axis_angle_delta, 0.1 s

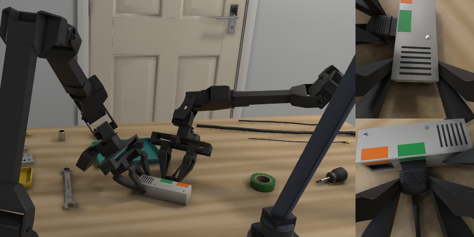R 293 89 17, -47 41 -78, 66 75 -1, 30. L 285 160 16, -41 -49 -76, -77 64 0, 41. Camera -527 455 535, 85 -38 -37, -38 -92 8

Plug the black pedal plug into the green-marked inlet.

right position: 0.0 0.1 0.0; rotation: 0.53 -0.17 0.83 0.5; gripper: 2.5
left position: 0.0 0.0 0.0; gripper: 3.1
